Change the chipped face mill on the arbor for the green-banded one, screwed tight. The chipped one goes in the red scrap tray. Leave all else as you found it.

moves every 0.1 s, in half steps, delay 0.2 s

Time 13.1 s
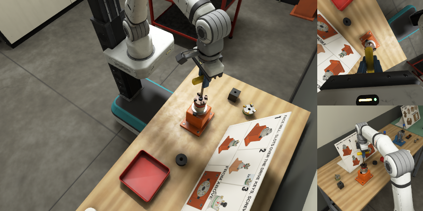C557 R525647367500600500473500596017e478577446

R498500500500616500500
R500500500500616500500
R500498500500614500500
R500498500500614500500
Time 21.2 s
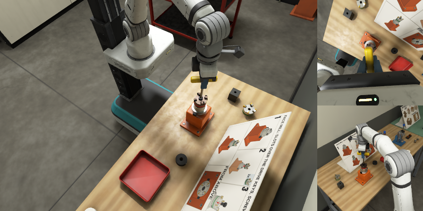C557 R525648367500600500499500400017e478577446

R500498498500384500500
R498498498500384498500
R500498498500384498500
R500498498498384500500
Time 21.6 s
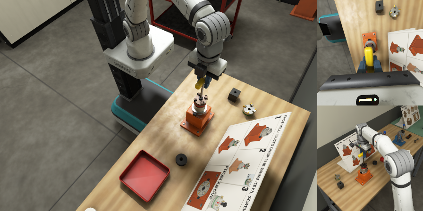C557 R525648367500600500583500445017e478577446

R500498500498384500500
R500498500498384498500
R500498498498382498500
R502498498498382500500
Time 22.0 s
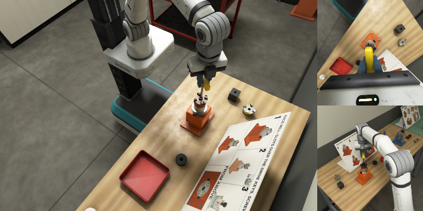C557 R525648367500600501596500529017e478577446

R502498498498384500500
R502498500498384498500
R502498500500384498500
R502498500500384498500
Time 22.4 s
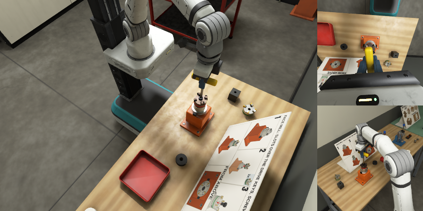C557 R525648367500600501538500592017e478577446

R502500500500384498500
R500500500498382498500
R500500500500382498500
R500500500500384498500
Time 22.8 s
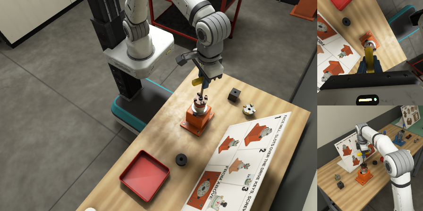C557 R525648367500600501463499593017e478577446

R500500500500384498500
R500500500500384498500
R500498500500394500500
R500490500500440500500
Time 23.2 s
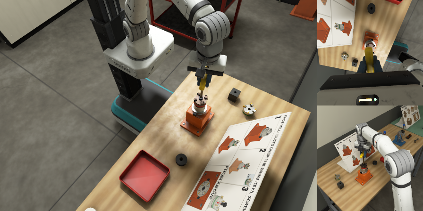C557 R525648367500600500402500519017e478577446

R500484500500498500500
R500486500498556498500
R500496500500596500500
R500500500500610500500
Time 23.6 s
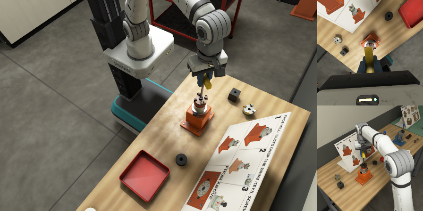C557 R525646367500600500403500475017e478577446

R500500500500614500500
R500498500500614500500
R500498500500614502500
R500500500500614502500
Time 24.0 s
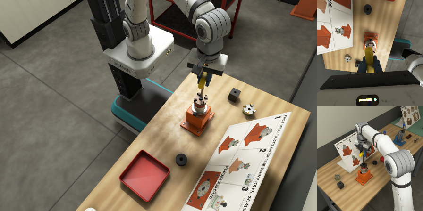C557 R525646367500600500414500551017e478577446

R500500500500614500500
R500498500500616500500
R498498500500616500500
R500500500500614500500
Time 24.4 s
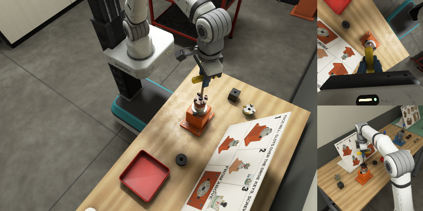C557 R525646367500600500483500599017e478577446

R498500500500614500500
R500500500500614500500
R500498500500616500500
R500498500500616500500
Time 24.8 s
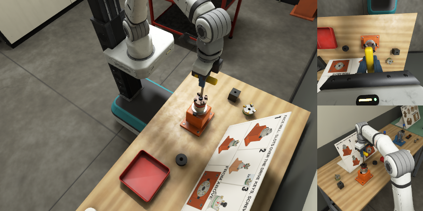C557 R525646367500600500565500576017e478577446

R498500500500614500500
R498500500500614500500
R500498500500614500500
R500498500500614500500
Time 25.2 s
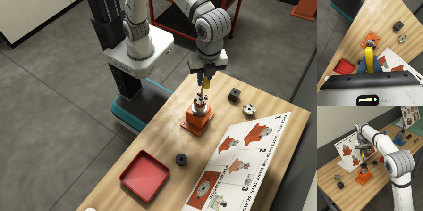C557 R525646367500600500600500499017e478577446

R500500502500616500500
R500500502500616500500
R500498502500614500500
R500498500500614500500
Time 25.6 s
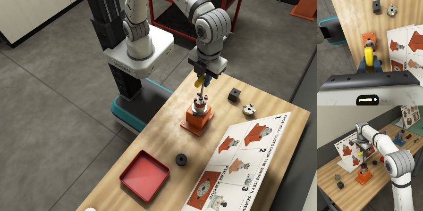C557 R525646367500600500564500423017e478577446

R500500500500608500500
R500508500500566500500
R500514500500522500500
R498510500
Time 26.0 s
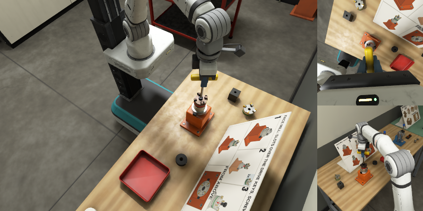C557 R525646367500600500484500401017e478577446

R500504500500500500500
hold
hold
R500498500500452500500
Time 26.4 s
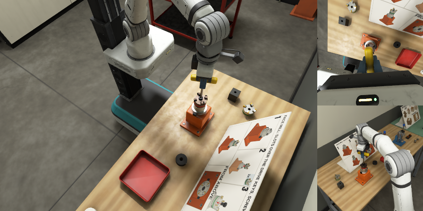C557 R525648367500600500474500403017e478577446

R500498500500402500500
R500498500498386500500
R498498500500384498500
R498498498500384498500
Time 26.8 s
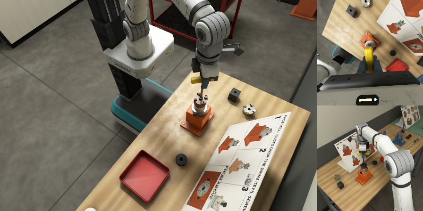C557 R525648367500600500521500402017e478577446

R500498498500384500500
R500498498498384500500
R500498498498384500500
R500498498498384500500
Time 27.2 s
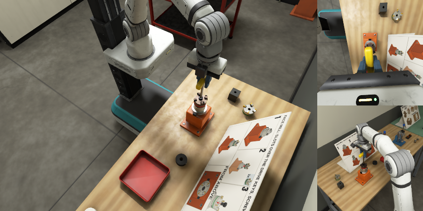C557 R525648367500600501589500454017e478577446

R500498498498382500500
R500498498498382500500
R500498498498384498500
R502498498498384500500
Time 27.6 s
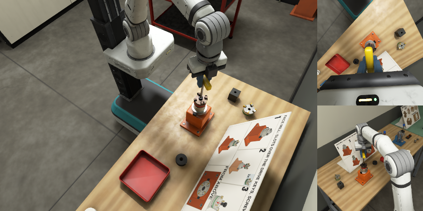C557 R525648367500600501592500540017e478577446

R502498500498384500500
R502498500498384498500
R500498500500384498500
R502498500500384498500
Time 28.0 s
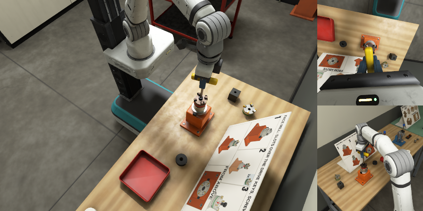C557 R525648367499600500528500596017e478577446

R502498500500382498500
R500498500500382498500
R500498500500384498500
R500498500500384498500
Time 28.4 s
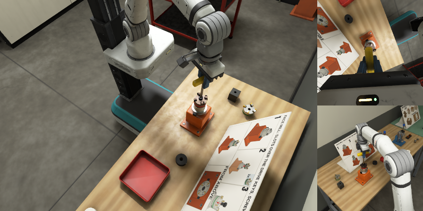C557 R525648367500600501443499582017e478577446

R500498502500384498500
R500498502500384498500
R500496500500392498500
R500490500500440500500
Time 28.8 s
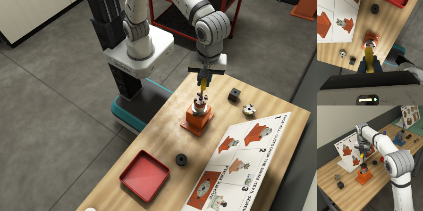C557 R525648367500600500400500508017e478577446

R500484500500498500500
R500488500500556500500
R500496500500596500500
R500500500500612500500
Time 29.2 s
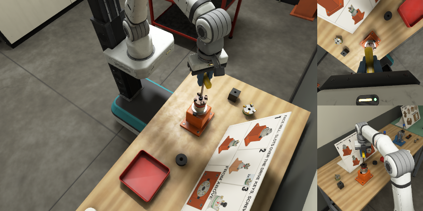C557 R525646367500600500402500481017e478577446

R500500500500614500500
R500498500500614500500
R500500500500614502500
R500500500500614502500
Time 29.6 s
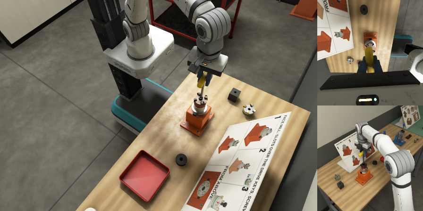C557 R525646367500600500420500560017e478577446

R500498500500614500500
R500498500500614500500
R498498500500616500500
R498500500500616502500
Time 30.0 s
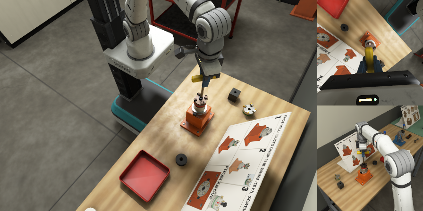C557 R525646367500600500494500600017e478577446

R498500500500614500500
R500500500500614500500
R500498500500614500500
R500498500500614500500
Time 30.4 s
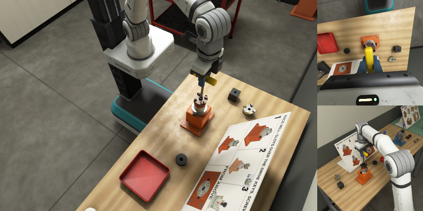C557 R525646367500600500573500569017e478577446

R500498500500616500500
R498500500500616500500
R498500500500614500500
R500498500500614500500
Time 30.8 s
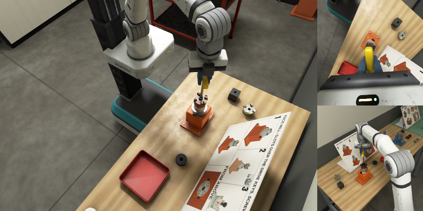C557 R525646367500600500599500488017e478577446

R500498502500616500500
R500500502500616500500
R500500500500614500500
R500498500500614500500
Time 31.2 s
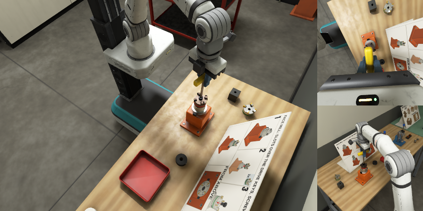C557 R525646367500600500555500416017e478577446

R500500500500606500500
R500508502500566500500
R500514502500524500500
R500510500
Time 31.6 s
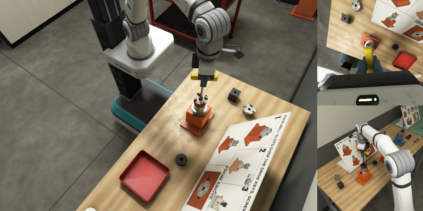C557 R525646367500600500479500402017e478577446

R500502500500500500500
hold
hold
R500498500500452500500
R500498500500404500500
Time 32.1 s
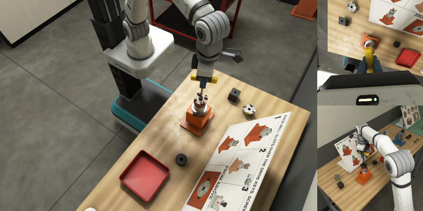C557 R525648367500600500474500403017e478577446

R500498500500388500500
R498498500500388498500
R500498498500388498500
R500498498500386500500
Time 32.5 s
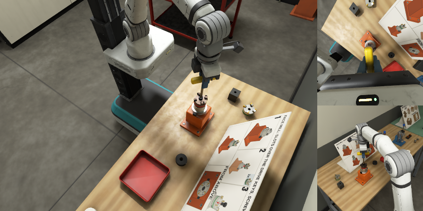C557 R525648367500600500530500405017e478577446

R500498498500386500500
R500498498498386500500
R500498500498386498500
R500498498498386500500
